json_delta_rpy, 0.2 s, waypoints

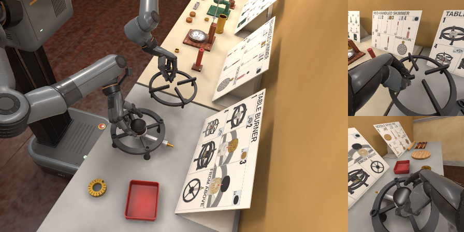R 503 -198 869, 68 7 -73, 0 -100 -9, 46, tips 17 3 124, 27 89 125, 6 44 75, -13 40 67. L 563 35 917, 30 -44 -85, -76 -64 6, 0, tips 16 -38 123, 24 -56 125, 6 -54 124, -14 -43 55. Camera 675 -657 1571, -5 61 -79, 96 24 12

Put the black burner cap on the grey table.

{"right": {"position": {"x": -0.8, "y": 0.0, "z": -0.5}, "rotation": {"roll": 0.1, "pitch": 0.1, "yaw": 0.1}, "thumb": {"thumb_x": -0.1, "thumb_y": 0.0, "thumb_z": 0.0}, "index": {"index_x": 0.1, "index_y": 0.6, "index_z": 0.6}, "middle": {"middle_x": 0.0, "middle_y": 0.0, "middle_z": -0.1}, "ring": {"ring_x": 0.2, "ring_y": 0.0, "ring_z": -0.1}}, "left": {"position": {"x": -0.9, "y": -0.1, "z": 2.7}, "rotation": {"roll": -0.4, "pitch": -0.4, "yaw": 0.0}, "thumb": {"thumb_x": 6.4, "thumb_y": -32.1, "thumb_z": -17.0}, "index": {"index_x": -2.0, "index_y": 19.8, "index_z": -9.1}, "middle": {"middle_x": 0.0, "middle_y": 14.3, "middle_z": -8.6}, "ring": {"ring_x": 0.1, "ring_y": 0.1, "ring_z": 0.6}}}
